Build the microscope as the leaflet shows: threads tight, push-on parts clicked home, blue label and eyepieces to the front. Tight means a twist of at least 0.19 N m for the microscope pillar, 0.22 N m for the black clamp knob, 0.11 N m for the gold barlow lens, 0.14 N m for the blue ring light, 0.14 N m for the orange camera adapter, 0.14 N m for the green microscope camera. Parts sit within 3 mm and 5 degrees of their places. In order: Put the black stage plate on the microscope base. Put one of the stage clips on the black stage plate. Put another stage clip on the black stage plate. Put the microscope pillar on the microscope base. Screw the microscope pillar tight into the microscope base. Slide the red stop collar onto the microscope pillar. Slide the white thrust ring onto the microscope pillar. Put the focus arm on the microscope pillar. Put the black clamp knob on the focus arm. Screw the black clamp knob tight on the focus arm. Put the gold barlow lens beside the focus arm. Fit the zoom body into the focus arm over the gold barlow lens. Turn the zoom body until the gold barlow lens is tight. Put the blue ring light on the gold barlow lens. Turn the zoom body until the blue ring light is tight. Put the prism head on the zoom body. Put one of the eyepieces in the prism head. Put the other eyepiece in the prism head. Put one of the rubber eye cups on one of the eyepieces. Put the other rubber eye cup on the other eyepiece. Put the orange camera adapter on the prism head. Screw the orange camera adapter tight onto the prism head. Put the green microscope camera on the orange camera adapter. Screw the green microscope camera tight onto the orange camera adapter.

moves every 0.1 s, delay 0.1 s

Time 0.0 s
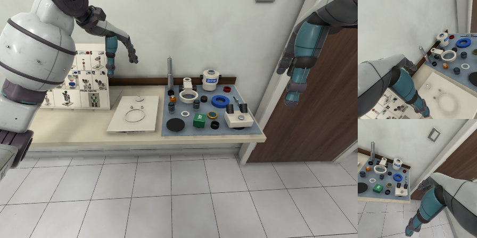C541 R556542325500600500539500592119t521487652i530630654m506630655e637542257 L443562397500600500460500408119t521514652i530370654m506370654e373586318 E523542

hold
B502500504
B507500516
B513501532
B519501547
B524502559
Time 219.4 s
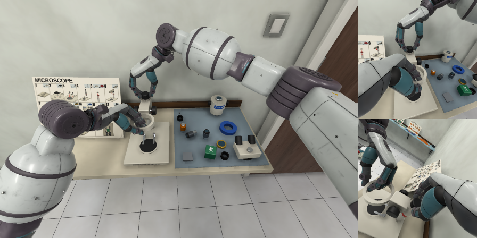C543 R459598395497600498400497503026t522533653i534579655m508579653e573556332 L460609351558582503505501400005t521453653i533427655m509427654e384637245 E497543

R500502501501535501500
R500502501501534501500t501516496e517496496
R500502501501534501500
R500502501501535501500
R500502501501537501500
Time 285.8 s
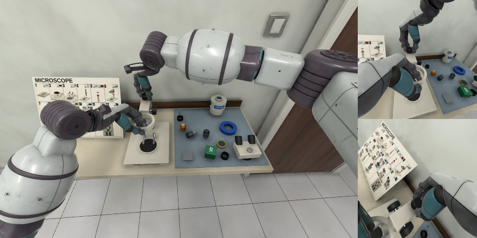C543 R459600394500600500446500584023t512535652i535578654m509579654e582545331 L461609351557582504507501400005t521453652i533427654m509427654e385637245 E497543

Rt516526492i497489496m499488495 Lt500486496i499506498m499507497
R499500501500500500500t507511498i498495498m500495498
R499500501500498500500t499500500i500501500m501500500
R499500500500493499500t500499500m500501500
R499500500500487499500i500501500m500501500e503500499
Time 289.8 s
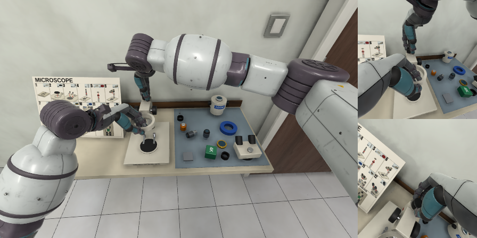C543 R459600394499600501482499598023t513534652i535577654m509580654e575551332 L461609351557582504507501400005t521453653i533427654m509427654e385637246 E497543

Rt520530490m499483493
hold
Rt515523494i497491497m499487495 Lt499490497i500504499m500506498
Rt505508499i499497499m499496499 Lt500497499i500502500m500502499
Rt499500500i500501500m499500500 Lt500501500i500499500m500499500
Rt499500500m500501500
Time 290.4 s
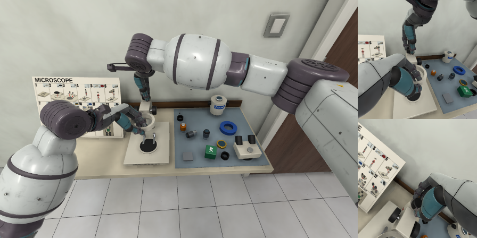C543 R459600394500600501482499598024t514534652i535577654m509580654e575551332 L461609351557582504507501400006t521453653i534426654m509427655e385637245 E497543

Rt500500499 Li500499500m500499500
Rt501500500i499500500m500501500 Lt500501500i500499500
Rt501498500i499502500m500503500 Lt500503500i500497500m500497500
Rt503494500i499507500m500508500 Lt500510500i500492500m500494500
Rt506491500i499512500m500512500 Lt500509500i500491500
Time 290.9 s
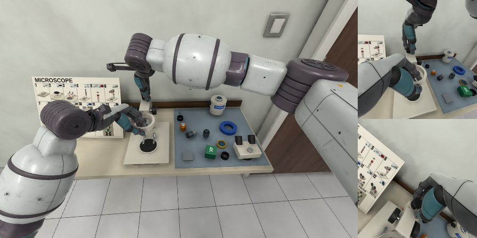C543 R459600394500600500483500599029t514531653i535581654m509582654e574551332 L462609351557582504507500400011t521456653i533424654m509425655e385637245 E497543

Rt506490500i499514500m500512500 Lt500506500i500495500
Rt504492501i500511500m500509500 Li500500501
Ri500505500m500504500 Li500503500
Li500503500
Rt501500500
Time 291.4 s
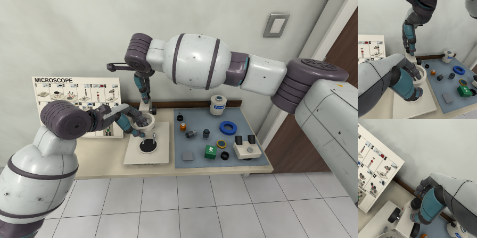C543 R459600394500600500483500599057t520519653i534597654m509597655e574551332 L462609351557582504507500400025t521464653i533418655m509419655e385637245 E497543

hold
L500499500
R500497500
R501485499e500489501 L500499500
R506474498e506483500 L500497500
R522475493500498500500e525487495 L500485499
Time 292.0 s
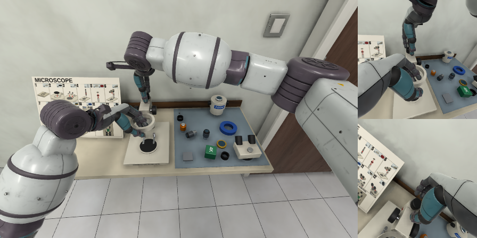C543 R459597394500600500483500599057t521519653i534597654m509597655e574549332 L462609351557582504507500400024t521464653i533420655m509419655e385637245 E497543

R539483487500496500500e541494490 L500476499
R550489485500495500500e552497485 L501481500
R552493485499495500500e553498482
R550495485499495500500e550499480
R549496485499495500500e550500477
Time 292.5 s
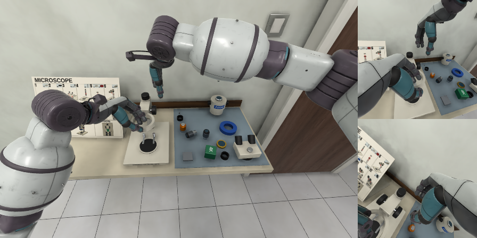C543 R479588388500600501477499597057t521519653i534597654m509597655e595545326 L461602351557582504507501400024t521464653i533420655m509419655e384635251 E497543

R550498484499495500500e549500474 L500500500
R551499484499495500500e549501471
R551502484499495500500e547502469
R550507485498495500500e545504467
R548513486499494500500e542506465
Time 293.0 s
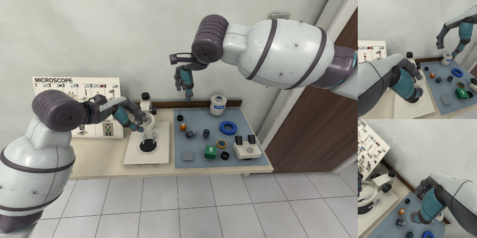C543 R506587379500600501468499595057t521519653i534597654m509597655e622545312 L462602351558582504507500400024t521464653i533420655m509419655e384635251 E497543

R545521486499494500500e539508464
R542530487499495500500e534511465
R538535489499495500500e529512467
R533540490499495500500e524513470
R529543491500495500500e520511473
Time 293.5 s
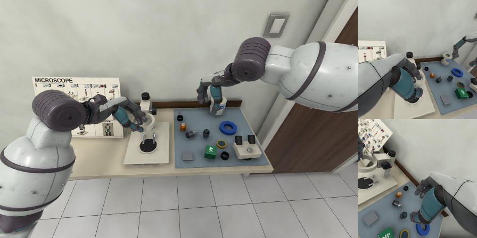C543 R529599372500600500458500591057t521519653i534597654m509597655e642550293 L462602351558582504507501400024t521464653i533420655m509419655e384635251 E497543

R527545492500495500500
R527544492500495500500
R528545492500495500500
R526544492500495500500
R518541494
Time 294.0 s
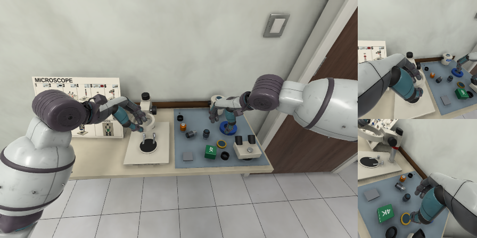C543 R544623367500600500449500586057t521519653i534597654m509597655e651557279 L462602351557582504507500400024t521464653i533420655m509419655e384635251 E497543

R510537497500499500500e502508494
R504524499
hold
R500501500
hold
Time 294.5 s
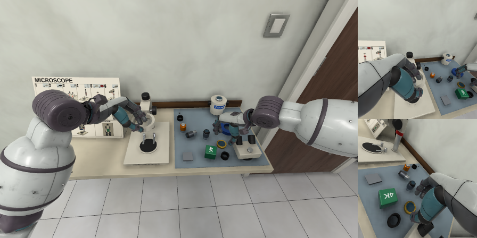C543 R550638365500600500447500585057t521519653i534597654m509597655e653560275 L462602351557582504507500400024t521464653i533420655m509419655e384635251 E497543

hold
hold
R499510499500499500500
R499520498
R499524499
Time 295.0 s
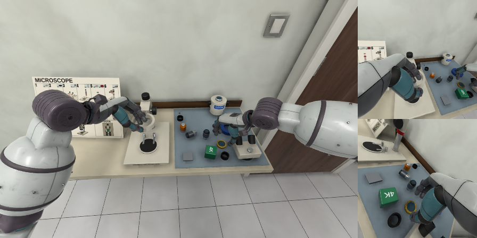C543 R549641365500600500446500584057t521519653i534597654m509597655e653561275 L462602351557582504507500400024t521464653i533420655m509419655e384635251 E497543

R500521500
R500515500
R500508500
R500503500
R500502500
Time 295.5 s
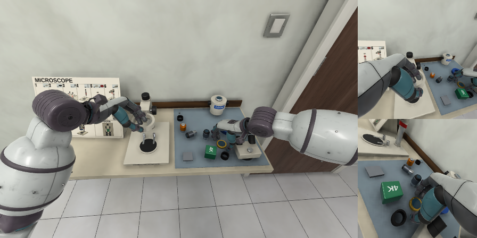C543 R549649365500600500446500584057t521519653i534597654m509597655e652565276 L462602351557582504507500400024t521464653i533420655m509419655e384635251 E497543

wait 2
Rt500502500i500499500m500498500
Rt500505500i500496500m500495500
Ri500496500m500495500
Rt500505500i500496500m500495500
Rt500504500i500496500m500495500
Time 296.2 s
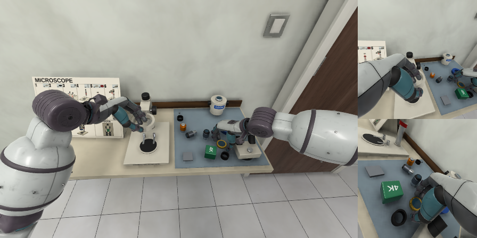C543 R549649365500600500446500584051t521522653i534594654m509593654e652565276 L462602351557582504507500400024t521464653i533420655m509419655e384635251 E497543

Rt500504500i500496500m500495500
Rt500505500i500496500m500495500
Rt500505500i500496500m500495500
Rt500506500i500496501m500499500
Rt500501500i500500501
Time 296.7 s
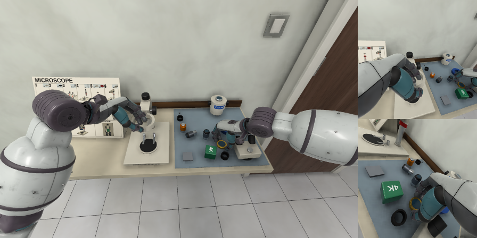C543 R549649365500600500446500584042t521525654i534588654m509586655e652565276 L462602351557582504507500400024t521464653i533420655m509419655e384635251 E497543

Rt500507499i499499500m500497499
Rt501512497i499496498m500494498
Rt501516496i499494498m500492497
Rt501515497
Rt501515497i499493499m500492498
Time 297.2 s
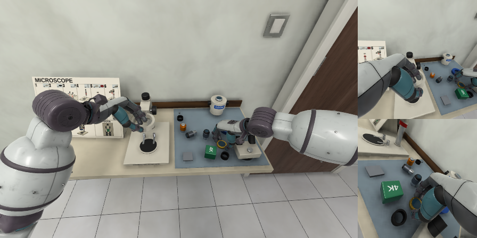C543 R549649365500600500446500584039t522527653i533587654m509586654e652565276 L462602351557582504507500400024t521464653i533420655m509419655e384635251 E497543

hold
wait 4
R500500500
R500499500
R500496500
R500490500
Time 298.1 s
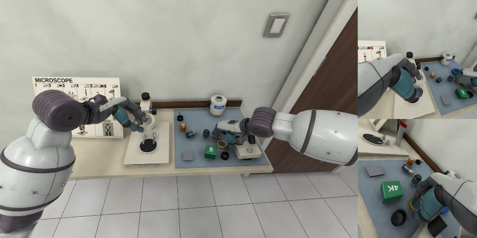C543 R549649365500600500446500584039t522527653i533587655m509586655e652565275 L462602351557582504507500400024t521464653i533420655m509419655e384635251 E497543

R500480500
R500473500e503487500
R500479500
R500491500
R500499500
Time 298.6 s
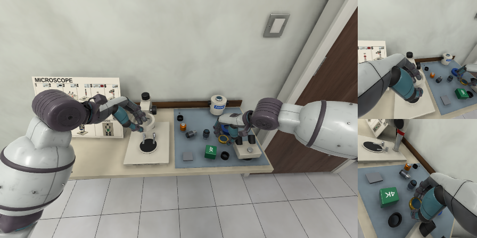C543 R549639365500600501446499584039t522527653i533587655m509586655e653561275 L462602351557582504507500400024t521464653i533420655m509419655e384635251 E497543

hold
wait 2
Lt500501501i500498501m500501499
Lt500512502i499486503m499509493
Lt500529503i497471503m498523472
Lt501537500i494461499m499524453
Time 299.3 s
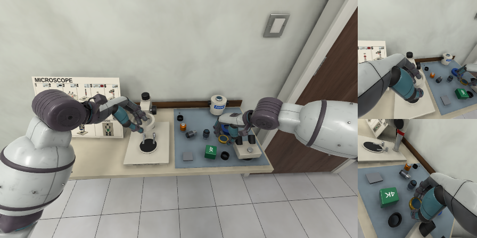C543 R549639365500600500446500584039t522527653i533587655m509586655e653561275 L462602351557582504507500400033t521472655i533410657m508426649e384635251 E497543

Lt501536496i491468495m500513452
Li493481495m501504473
Li494492497m501502490
Lm501500495
hold
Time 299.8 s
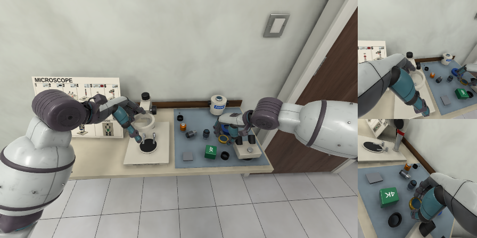C543 R549639365500600500446500584039t522527653i533587655m509586655e653561275 L462602351557582504507500400083t522513652i522370653m508447596e384635251 E497543

R500489496500497500500 L496496497500500496500t500492501i500504501
R500469489499492500500 L488488491501499489500t500489501i500507502
R497455483499488500500 L479487484502497484500t500487501i500509502
R489453479500485500500 L471493477503497482500t500489500i500510501
R478461479500484500500e500486503 L468501475503497482500t499489500i500510500
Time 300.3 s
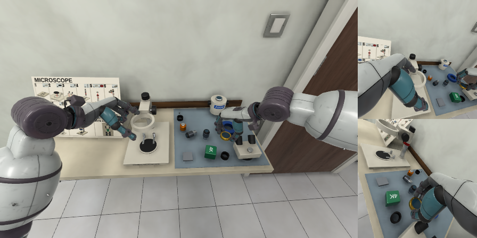C543 R548626360500600500436500577039t522527653i533587655m509586655e655556272 L456597346570571507509501400067t522500653i521379655m509446593e384638243 E497543

R465474480499483500500t500515498e492490516 L468506476502498481500t499490500i500510500
R456485482498484499500 L472512479502498481500i500509500
R452493484498485499500 L476518482502497481500t500495500i500510500e530520445
R450496485499486500500 L481524485502497482500t500497500i500503500e537519450
R450499485499486500500 L486530489503498482500t500497500i500503500e541517456
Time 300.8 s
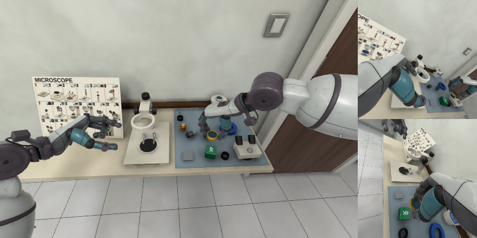C543 R528615350501600500416501555039t521527654i533587655m509586655e651553281 L442601335589543514515502401047t521488653i522395655m509446593e392648212 E497543

R450500485499486500500 L491537493503498482500t500499500e545515462
R449500486499487500500 L496542497502497481500t500495500i500507500m500500498e548514468
R450500485499487500500 L499545499502497481500t500499500i500501500m500499500e548512475
R450500485500487500500 L500546499502497482500t500498500i500502500e534506477
R450500485500487501500 L500535499502498486500t500501500i500499500m500500501e516501481
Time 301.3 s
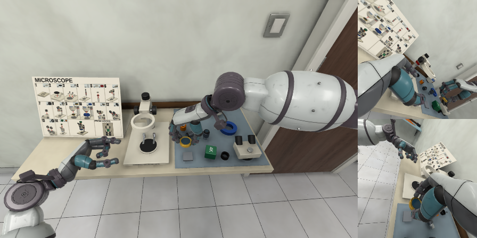C543 R501615341502600499405502532039t521527654i533587655m509586655e635556299 L438621333598509520520501402041t521484653i522399655m509445592e415656193 E497543

R450500485499487501500 L500518499e504499490
R450500485499487500500
R450500485500487500500
R450501486500487500500e456506526
R450501487500486500500e453503525 L499500500
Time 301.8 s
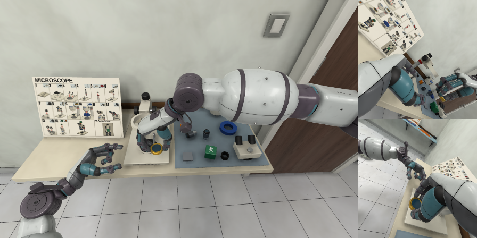C543 R474616333502600499400502508039t521527654i533587655m509586655e613559316 L439627332598500521521500402042t521485653i522399655m509446593e420656188 E497543

R451503491500485501500e452504522
R454506498499485501500e451506519
R466512506499487500500
R483519514500490500500
R497518514500495501500
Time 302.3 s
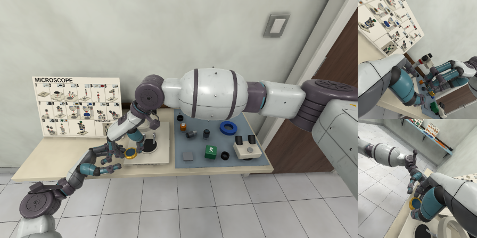C543 R452620332503600498402503482039t521527654i533587655m509586655e588562327 L439627332598501521521500402042t521485653i522399655m509446593e420656188 E497543

R502509508500498501500
R501502502
hold
hold
hold
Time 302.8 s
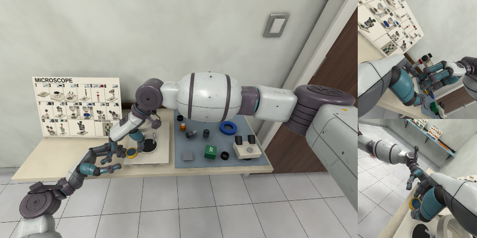C543 R451624335502600498402502478039t521527654i533587655m509586655e586565327 L438627332598501521521500402042t521485653i522399655m509446593e419656188 E497543

hold
L511500503e493498498
L521500506e487496497
L523500507e494498499
L520499506e503501502
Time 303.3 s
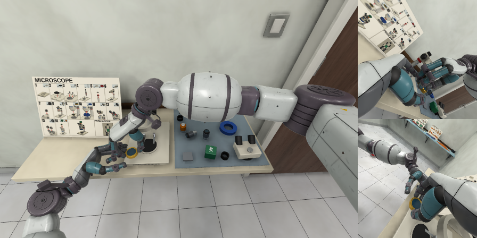C543 R451624335502600499402502478039t521527654i533587655m509586655e586565327 L444627334598501521521500402042t521485653i522399655m509446593e416655188 E497543

L515499504
L510500502
L505500501
L502500500
L501500500
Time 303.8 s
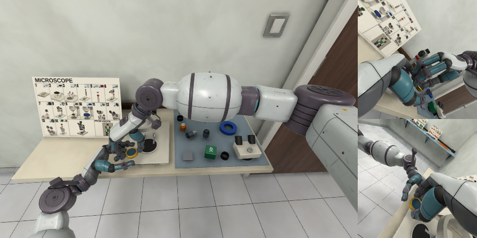C543 R451624335502600498402502478039t521527654i533587655m509586655e586565327 L450627336598501521521500402042t521485653i522399655m509446593e418656189 E497543

hold
hold
hold
L500501501
hold
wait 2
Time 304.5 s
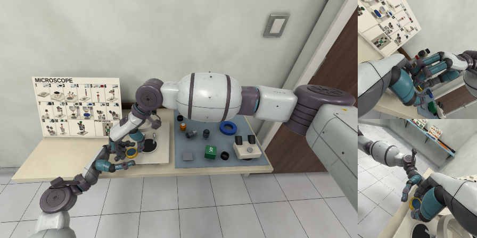C543 R451624335502600498402502478039t521527654i533587655m509586655e586565327 L450627336598501521521500402042t521485653i522399655m509446593e418656189 E497543

Lt500497500i500503500
Lt500495500i500505500
hold
Lt500496500i500505500
Lt500496500i500505500
Lt500496500i500506500
Lt500496500i500506500
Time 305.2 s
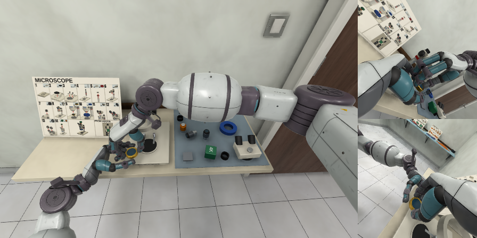C543 R451624335502600498402502478039t521527654i533587655m509586655e586565327 L450627336598501521521500402033t521479653i522406655m509446593e418656189 E497543

Lt500496500i501506500
Lt500496500i501506500
Lt500499500i500503500
Lt501495499i501507499m500500498
Lt501491498i501510497m500501496
Lt501490498i501512497
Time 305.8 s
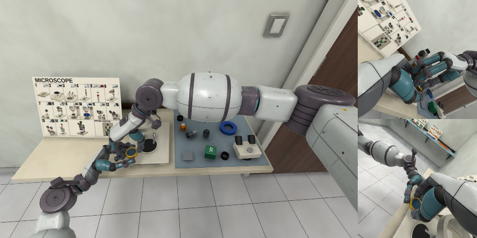C543 R451624335502600498402502478039t521527654i533587655m509586655e586565327 L450627336598501521521500402026t521475653i522412655m509446592e418656189 E497543

Lm500500496
Lm500500496
L500500500m500500496
Lm500500496
Rt500507499i500497499m500496499
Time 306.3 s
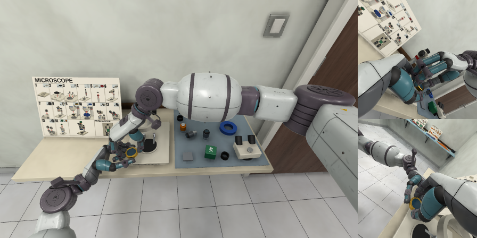C543 R451624335502600498402502478039t521527654i533587655m509586655e586565327 L450627336598501521521500402025t521475653i522413655m509446585e418656189 E497543

Rt500501500i500500501m500499500 Lm500500496
Rt500499500i500501500m500501500
Lm500499497
Rt500499500i500501500m500501500
Ri500501500m500501500
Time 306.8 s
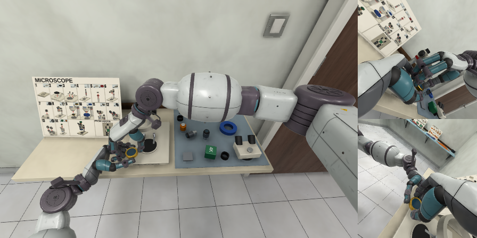C543 R451624335502600498402502478042t521525654i534588655m509587655e586565327 L450627336598501521521500402025t521475653i522413655m509445580e418656189 E497543

Rt500495500i500505500m500505500 Li501510498m500499499
Rt500493499i500508499m500510499
Rt500492500i500510500m500511500
Rt500491500i500510500m500511500
Rt500491500i500510500m500510500
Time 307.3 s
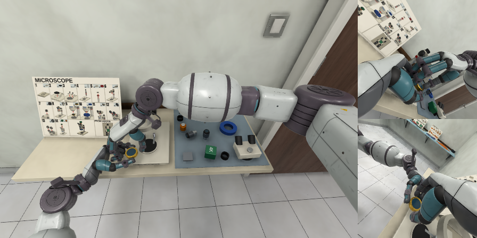C543 R451624335502600498402502478061t521517654i534598655m509598655e586565327 L450627336598501521521500402026t521475653i522413655m509444579e418656189 E497543

Rt500490500i500511500m500510500
Rt500489500i500511500m500510500
Rt500489500i500511500m500512500
Rt500489500i500510500m500515500
Ri500507500m500510500
